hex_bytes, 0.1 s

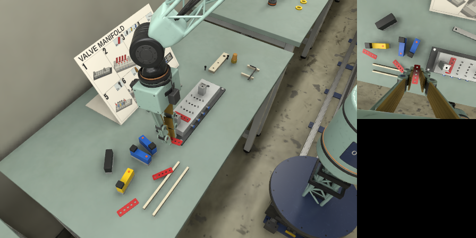R -33 748 532, 12 99 -10, 48 3 88, 21. Camera 1733, 0 78 63, 100 0 0

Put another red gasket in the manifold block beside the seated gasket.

82D93579D7F885A835E98
